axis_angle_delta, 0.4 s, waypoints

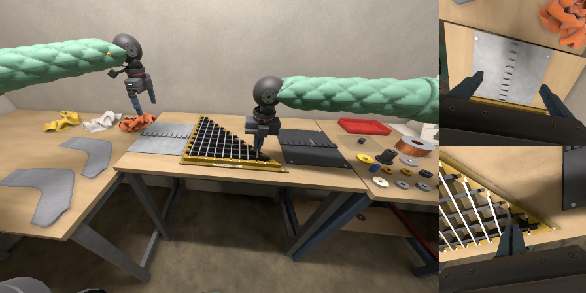R 587 -83 62, 0 -1 -100, 0 -100 1, 3. L 716 392 147, 0 0 -100, 100 0 0, 110. Base. Head 6 39. Camera 147 11 414, 77 8 -63, 11 -99 0

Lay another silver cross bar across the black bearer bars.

right position: -0.1 -0.1 -0.3; gripper: 0.0
left position: 0.0 0.0 0.0; rotation: 0.97 -0.24 0.06 0.1
base: 0.0 0.0 0.0
